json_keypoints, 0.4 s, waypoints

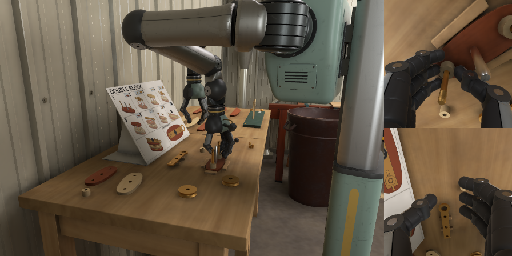R 466 -41 123, -3 0 -100, -97 -25 3, 30, tips 0 -24 145, 23 23 147, 0 23 147, -23 23 147. L 317 39 30, -3 -8 -100, 50 86 -8, 17, tips 0 17 145, 23 -13 146, 0 -18 147, -23 -13 146. Base. Camera -109 886 361, 52 -82 -24, -84 -54 0
{"right": {"points": [469.7, -40.6, 243.3, 490.0, -34.6, 122.6, 441.8, -47.1, 124.1], "thumb": [0.0, -24.5, 145.0], "index": [23.0, 23.0, 146.6], "middle": [0.0, 23.0, 146.9], "ring": [-23.0, 23.0, 146.6]}, "left": {"points": [320.6, 48.5, 149.5, 325.8, 55.0, 28.4, 307.5, 23.2, 31.5], "thumb": [0.0, 16.7, 144.6], "index": [23.0, -13.1, 145.8], "middle": [0.0, -17.8, 146.9], "ring": [-23.0, -13.1, 145.8]}, "base": [0.0, 0.0, 0.000]}

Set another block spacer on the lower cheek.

{"right": {"points": [469.6, -40.6, 243.1, 489.9, -34.6, 122.4, 441.7, -47.1, 123.9], "thumb": [0.0, -24.6, 144.7], "index": [23.0, 23.1, 146.6], "middle": [0.0, 23.2, 146.9], "ring": [-23.0, 23.1, 146.6]}, "left": {"points": [320.4, 48.5, 157.5, 326.2, 56.2, 36.2, 306.6, 22.1, 39.5], "thumb": [0.0, 18.3, 144.7], "index": [23.0, -15.1, 145.8], "middle": [0.0, -18.8, 146.9], "ring": [-23.0, -15.1, 145.8]}, "base": [-0.2, 0.0, 0.000]}
